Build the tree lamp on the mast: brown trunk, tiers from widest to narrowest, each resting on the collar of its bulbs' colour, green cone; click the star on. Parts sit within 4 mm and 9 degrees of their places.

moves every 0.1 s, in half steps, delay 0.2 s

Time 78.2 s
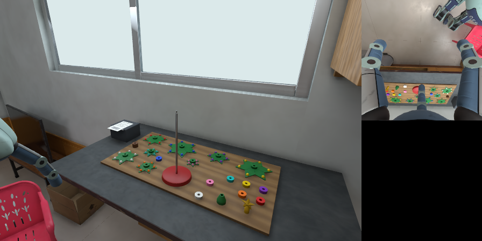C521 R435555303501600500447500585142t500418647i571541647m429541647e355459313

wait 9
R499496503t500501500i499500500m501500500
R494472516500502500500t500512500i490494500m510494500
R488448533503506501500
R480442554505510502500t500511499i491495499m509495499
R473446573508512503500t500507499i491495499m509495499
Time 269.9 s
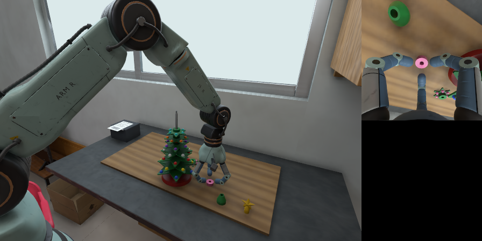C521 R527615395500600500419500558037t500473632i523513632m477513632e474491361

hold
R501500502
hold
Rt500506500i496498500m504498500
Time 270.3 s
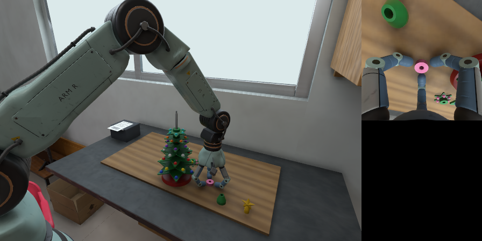C521 R526617395500600500419500558037t500473632i523513632m477513632e475492362

hold
Rm504498500
Rt500503500i496498500m504497500
Rt500502500i496498500m504497500
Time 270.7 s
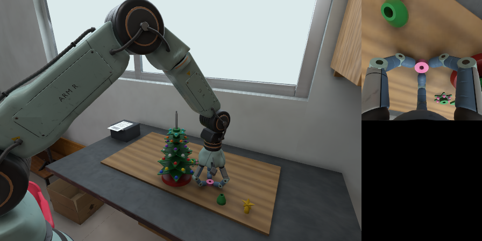C521 R526617395500600500419500558028t500479632i519511632m480512632e475492362

Rt500503500m504498500
Rt500503500i499499500m502499500
Rt500501499i497498498m503498498
Rt500503497i493496496m507496495
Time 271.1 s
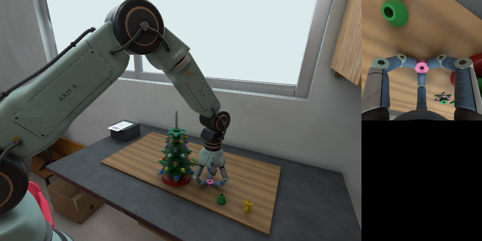C521 R527617395500600500419500558023t500481633i517510633m483510633e475492362

Rt500505496i490494494m510494493
Ri491495494
hold
hold
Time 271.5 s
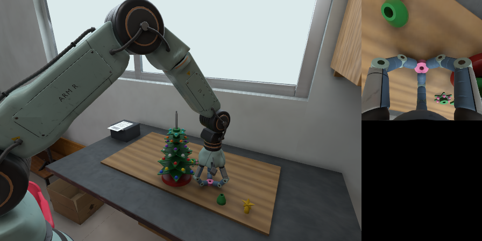C521 R526617395500600500419500558021t500481632i516508632m484509632e475492362

R500496500
R500490500
R499480498
R497468499500502500500
R498446501500504500500
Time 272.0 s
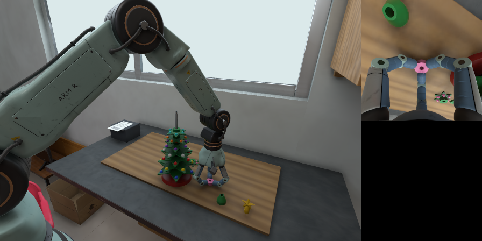C521 R527615395500600500419500558021t500481632i516508632m484509632e474491361

R496426502498506501500
R494410502498510501500
R490402502500516500500
R486396504500522500500
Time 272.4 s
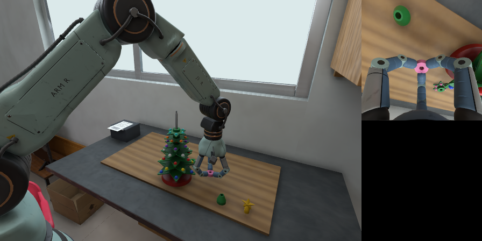C521 R526602395500600500421500561021t500481632i516508632m484509632e468483358

R483394505501526502500
R481398506501528502500
R476402506498532501500
R473408507498534501500
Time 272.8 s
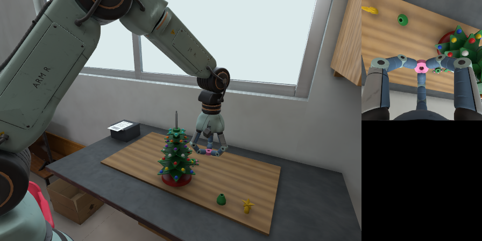C521 R522579396500600501432500574021t500481632i516508632m484509632e458474352

R470414511500536500500
R465426511500536500500
R464432511500536500500
R461440515501534502500
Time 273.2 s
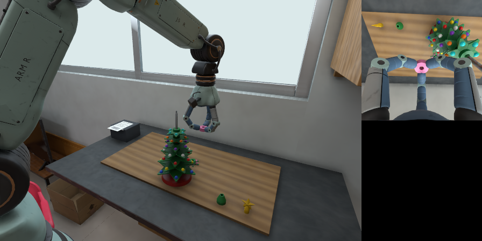C521 R516560397501600500454500589021t500481632i516508632m484509632e449468348

R457448516499534503500
R451460517498536501500
R447472519500534500500i491497494m508495495
R453488516500528500500
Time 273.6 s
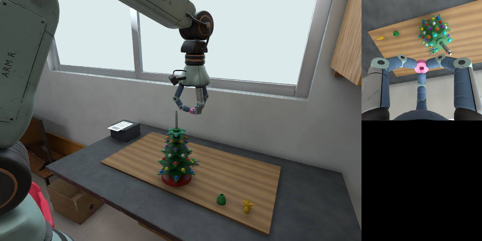C521 R507547401500600500479500598021t500481632i516508632m484509632e442465345

R460500513500520500500
R472506510500514500500
R481508506501510502500
R491506504
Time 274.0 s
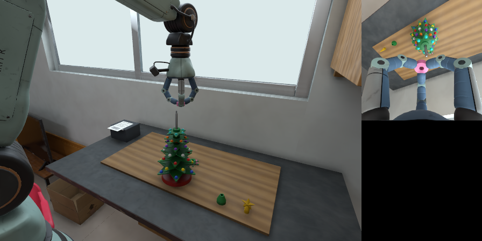C521 R497545404501600500498500600021t500481632i516508631m483509632e438463343

hold
hold
hold
R499502498
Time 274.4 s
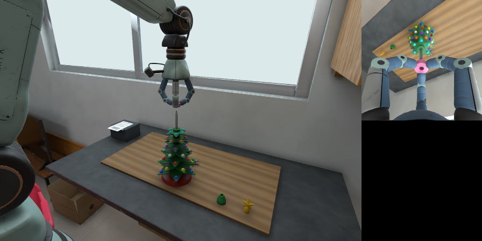C521 R495546405500600500501500600021t500481632i516509631m483509632e437463343

R499506498
R501510497
R501512497
R500510500
R500510500
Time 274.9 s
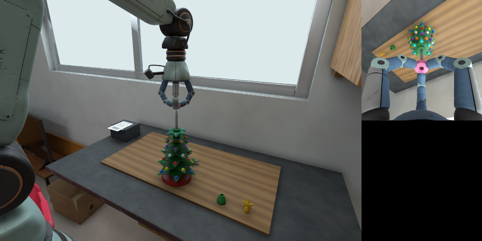C521 R496548404500600500501500600021t500481632i516509631m483508632e438463343

R500510500
R500510500
R500510500
R500510500
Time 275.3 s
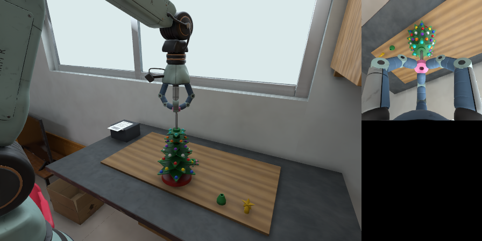C521 R496550404500600500501500600021t500481632i516509631m483508632e438464344

R500510500
R500510500
R500508500
hold
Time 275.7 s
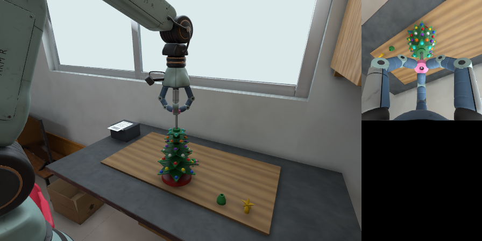C521 R496552404500600500501500600021t500481632i516509631m483508632e438464344

hold
hold
R500534500
R500566500
R500566500
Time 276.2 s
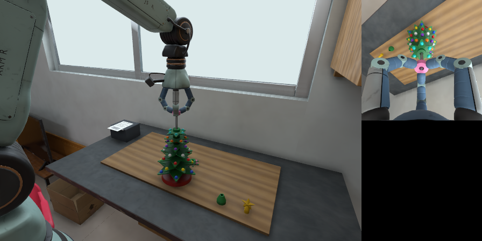C521 R496553404500600500501500600021t500481632i516509631m483508632e439464345

R500544500
R497522499
hold
R500500500
